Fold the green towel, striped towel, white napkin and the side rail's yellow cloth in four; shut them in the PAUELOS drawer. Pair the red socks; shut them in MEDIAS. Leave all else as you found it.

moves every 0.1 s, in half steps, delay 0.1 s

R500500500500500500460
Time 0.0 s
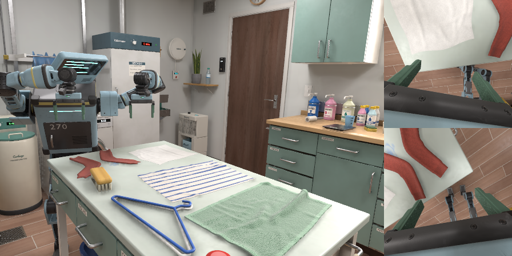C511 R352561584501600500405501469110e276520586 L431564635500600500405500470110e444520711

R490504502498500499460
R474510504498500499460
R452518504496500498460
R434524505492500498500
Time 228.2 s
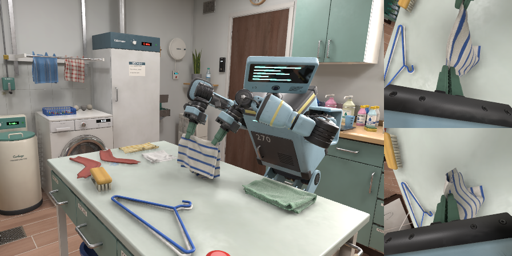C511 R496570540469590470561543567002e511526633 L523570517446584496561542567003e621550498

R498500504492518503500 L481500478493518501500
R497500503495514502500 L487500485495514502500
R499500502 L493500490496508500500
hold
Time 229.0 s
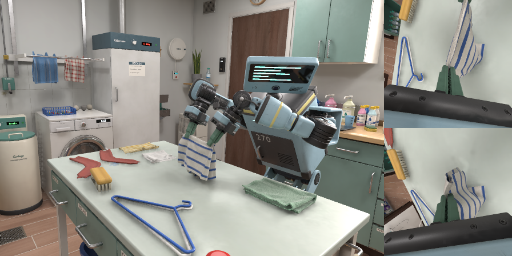C511 R496570541464588470568547557002e511525633 L519570512445583498568546557003e619551499

L500500500
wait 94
R501494498498500499500
R504488495495498496500 L503500499
R509480491493496492500 L503500497499498497500
R510476487493494492500
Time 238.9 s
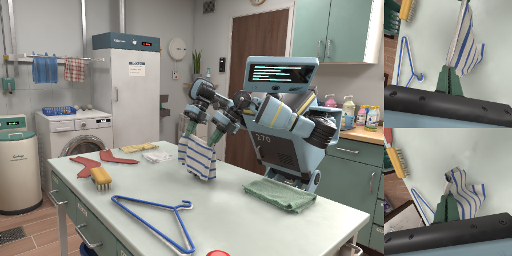C511 R497567540467589467568546556002e510525634 L519570512445584498568546557003e619551499

R510472487491494491500 L503502499499500497500
R512472488491494491500 L503502499499500497500
R512472488492494490500 L503500499499498497500
R510472487492494490500 L503500499497498497500
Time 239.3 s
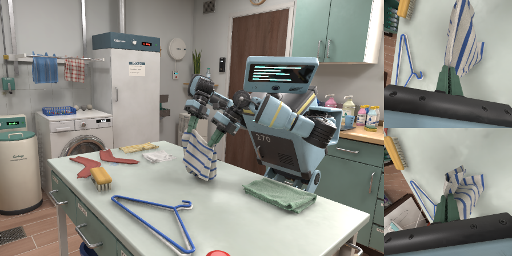C511 R499561537475588460569545557002e510524634 L520570512447585497568545557003e619550499

R510472487489492491500 L503502497
R512472488489492491500 L503502497499500497500
R512472488492494490500 L503502497500500496500
R510472487491494491500 L503500497
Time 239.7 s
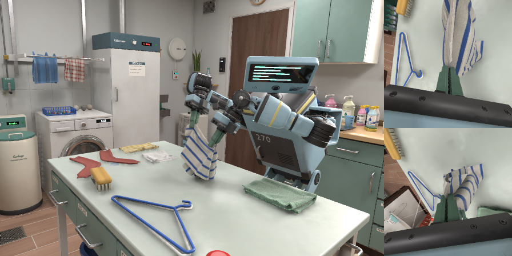C511 R502555534484587453569544557002e510525635 L520571512449586496569544557003e619550499

R510470487491494491500 L503502497499498497500
R509470489491494491500 L503502497497498497500
R511470490492494490500 L503504497498498495500
R510470492492494490500
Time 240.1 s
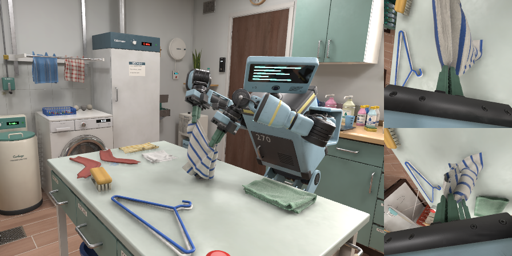C511 R504550532491585447569543558002e510525634 L521570511450587495569543558003e619549499

R508472493493496492500 L504506495
R504478495494498495500 L504508495497498497500
R501484498
hold
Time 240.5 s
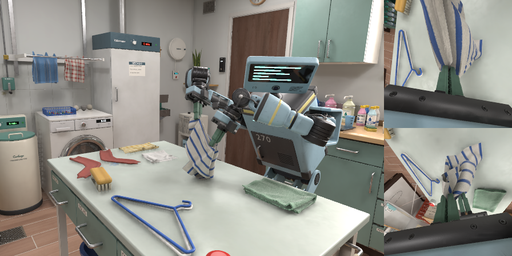C511 R506547530497583444570542558002e511525633 L521570511451587494569543558003e618549500

hold
R498492504497500501500
hold
hold
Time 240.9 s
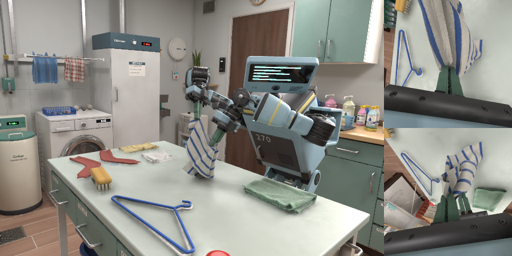C511 R506547530497582443570542558002e510525633 L521570511451587494569543558003e618549500

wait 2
R499494502
R501496498
R502498496
R502498496
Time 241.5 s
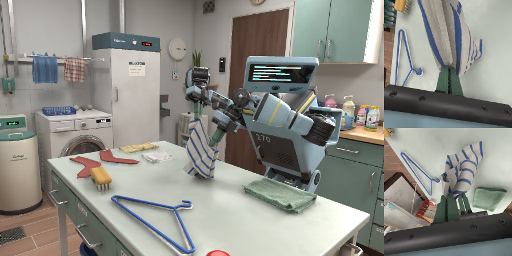C511 R506547529497582443570543558002e511526633 L521570511451587494569543558003e618549500

L502508496
R499496502
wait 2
R499496502
R499496502500500500500
R498498499501498503500 L503506499501496498500
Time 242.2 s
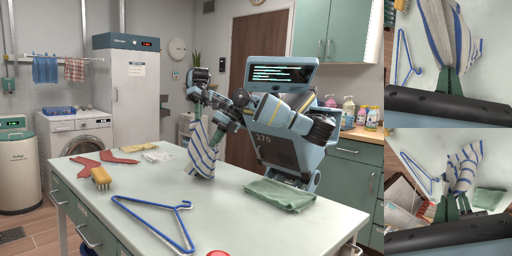C511 R507547529497582443570543558002e511526633 L521570511451587494569543558003e618549500

R499502497502496505500 L506508501502492501500
R499506493505494509500 L507508503504488502500
R498508490507492510500 L508508506505484504500
R499510488507492510500 L508506506506482505500e517500492
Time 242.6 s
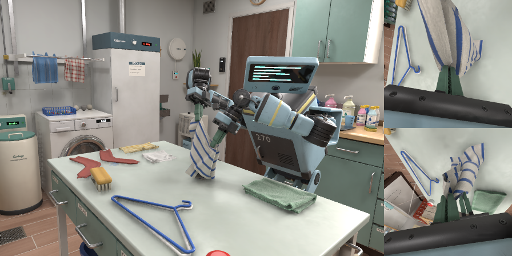C511 R506548527495583445565544561002e512526631 L522571512451587492565542563003e619549499

R499512488506492511500 L508504506506484507500e514502493
R499512488506492511500 L507502508506484507500e511504494
R499516488506492511500 L509504509506482505500
R499514488506492511500 L508502506506482505500
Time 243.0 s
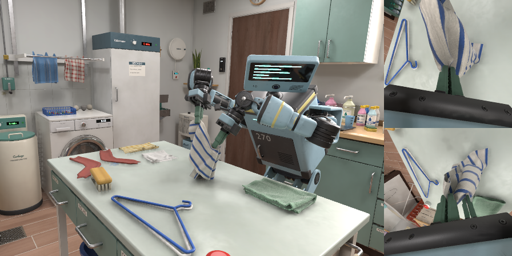C511 R506551525492585449558546567002e514525627 L524572513448584489554542573003e622550498

R500512487508490512500 L508502506507484508500
R500510487508490512500 L508502506506484507500
R500512487506492511500 L510502507506482507500
R499512488507492510500 L507502508506482507500
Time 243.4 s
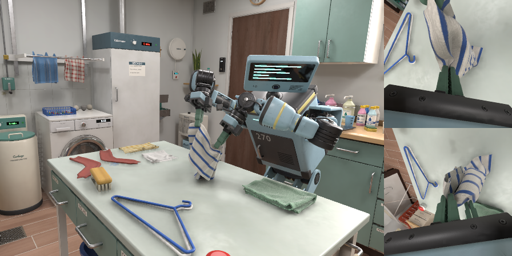C511 R506554522487587452548547574002e518525622 L526572515445582486540541582003e624552496

R497512488507492510500 L507502508506482507500
R497512488506492511500 L508502506506484507500
R500512487506490511500 L510502507506484507500
R500512487508490512500 L510502507507482508500
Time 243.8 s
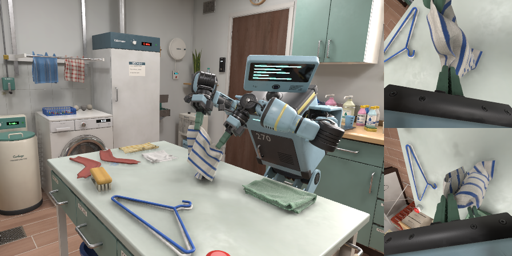C511 R505556519484588455540547578002e520526618 L528573516443580483529539587003e625553496

R499512488508492512500 L508502506507482508500
R499512488506492511500 L508502506506482505500
R499510488506492511500 L508502506506484505500
R498508490505492509500 L506500505504488506500e506496496
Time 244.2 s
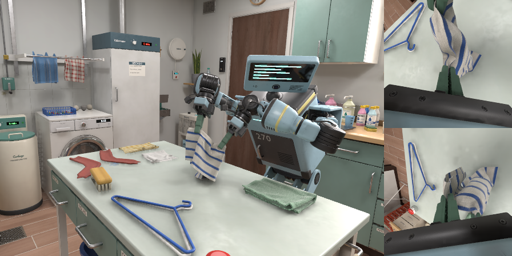C511 R505559517479589459531546583002e523526614 L530573518442579479515536592003e626554495

R500506491504494506500 L505500503503490503500
L504500502
hold
hold
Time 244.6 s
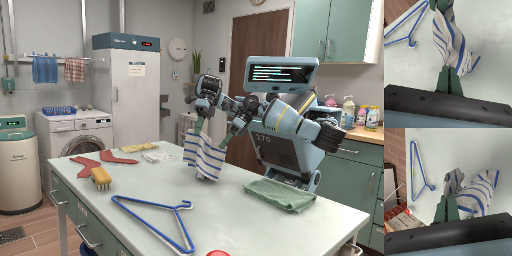C511 R505560515477589460527545585002e526528612 L531573518441578477509534594003e627554495

hold
hold
hold
hold
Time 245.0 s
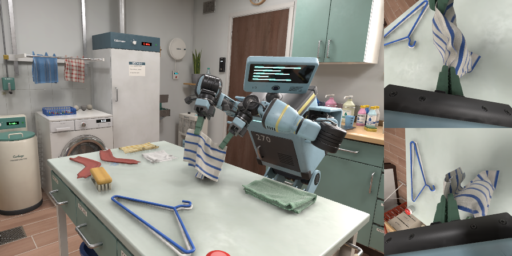C511 R505560515477589460527545585002e526528612 L531574518442578477509534594003e627554495

hold
hold
hold
hold
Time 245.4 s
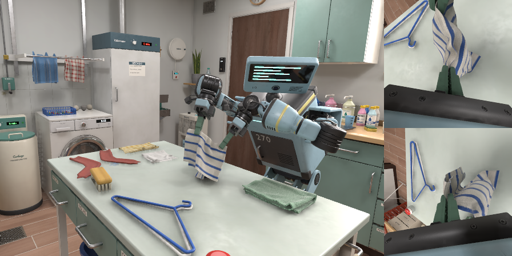C511 R505560515477589460527545585002e526528612 L531574518442578477509534594003e627554495

R498508499
R496514498
R495524497499498497500
R494528495498498495500
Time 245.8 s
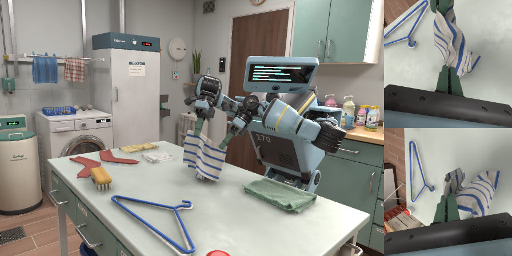C511 R504562515477589460527545585002e525529612 L531574518442578477509534594003e627554495

R494524495
R495518497499498497538
R498510499
R500502500500500500500
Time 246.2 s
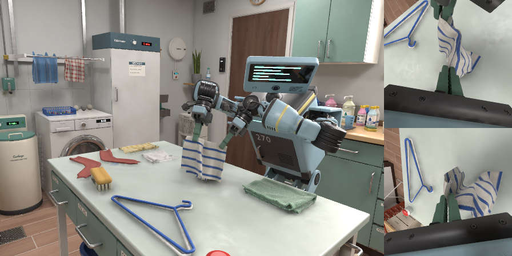C511 R503567514480589459527545585012e524532612 L531574518442578477509534594003e627554495

hold
hold
hold
hold
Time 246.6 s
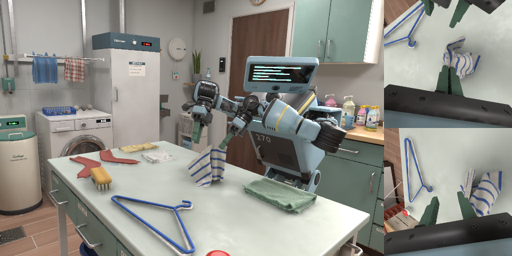C511 R503567514480589459527545585040e524532612 L531574518442578477509534594003e627554495

hold
R500498500500500500505
R499490502501500498500
R499478506500502496500
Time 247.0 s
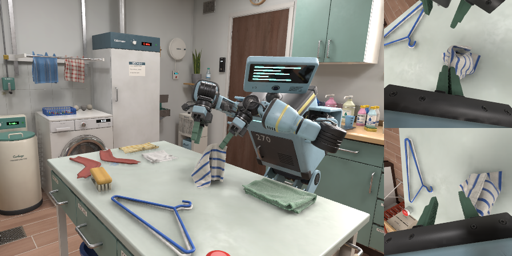C511 R503566514480589459527545585045e524531611 L531574518442578477509534594003e627554495

R498468519500504491500
R494466532500506487500
R492478542500508485500
R492492547501510483500
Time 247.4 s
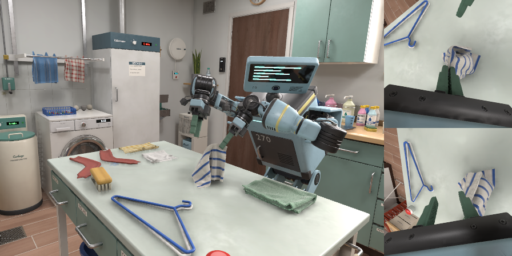C511 R502560521486590460534543584045e521529616 L531573518442578477509534594003e627554495

R492506551505512480500
R492514551505512480500e467500542
R494516552504512482500
R494516552504512482500
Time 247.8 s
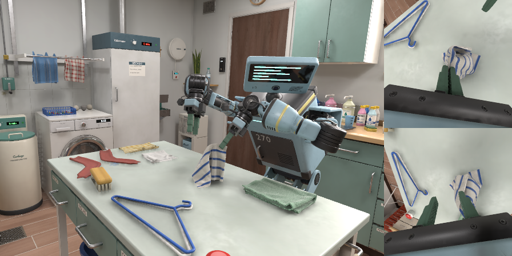C511 R501562532495593463547535581045e513529626 L531573518442578477509534594003e627554495

R495520553504512482500
R496524551504512482500
R501530545505512480500
R505534537504514478500
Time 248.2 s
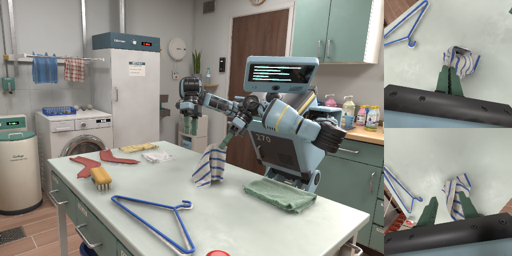C511 R500567542505594465559525577045e507532635 L531574518442578477509534594003e627554495

R510540527506516478500 L500500500
R514548517507516479500
R516552509508514482500
R515554507508512484500
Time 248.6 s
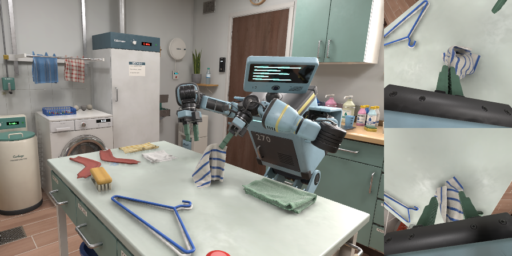C511 R503577547515594469570512570045e503538639 L531574518442578477509534594003e627554495

R515552507505512485500
R512552508505510485500
R511542505505508489500
R508530502503506493500
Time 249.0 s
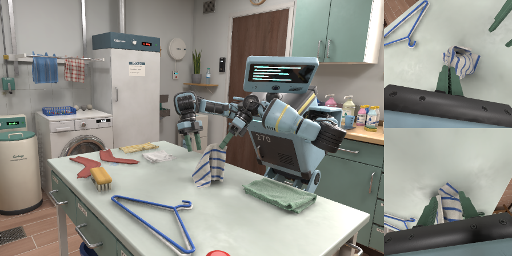C511 R505587548523593471576502565045e502544640 L531574518442578477509534594003e627554495

R504516500
hold
hold
L503502497
L505506494
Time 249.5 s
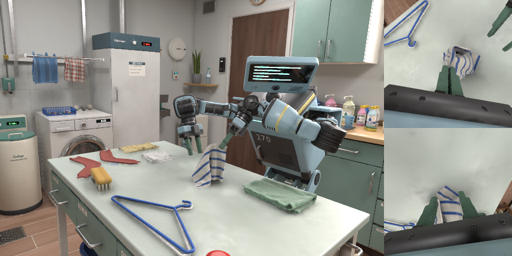C511 R506589548524593471577500564045e502545640 L531574518442578477509534594003e627554495

L509510489501502503500
L513514486
L515514483
L514514484500502500500
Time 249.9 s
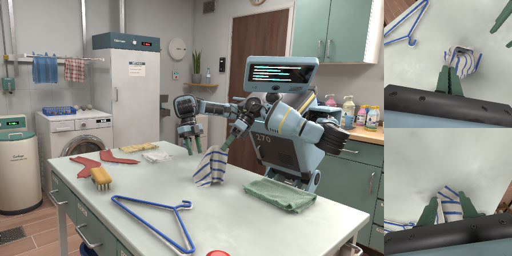C511 R506589548524593471577500564045e502545640 L533576516440577478510534594003e630555494

L514516484
L514516484500502500500
L514514484500502500500
L513514486
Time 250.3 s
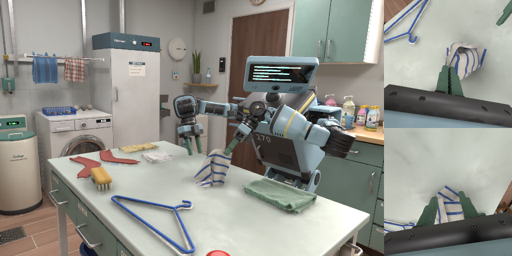C511 R506589548524593471577500564045e502545640 L536579512440577479511534593003e636558492

L514516484500502500500
L514514484499504502500
L510510487
L508508493
